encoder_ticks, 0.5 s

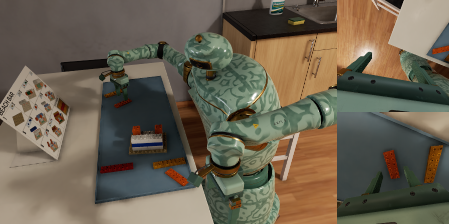R joints 116 83 -86 110 -127 120 -37, 491 -439 56, -1 0 -100, 41 -91 -1, 58. L joints 53 141 -23 126 163 -94 35, 352 433 194, 0 0 -100, 0 -100 0, 110. Torso joints 98. Base. Camera 590 838 792, -22 -80 -56, -95 29 -5
3371,2990,1073,3304,597,3416,1624,58,2646,3654,1784,3478,3902,979,2447,110,98,0,0,2048

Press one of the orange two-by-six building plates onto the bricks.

3313,2991,1061,3309,617,3324,1675,52,2646,3654,1784,3479,3902,980,2447,110,98,0,0,2048
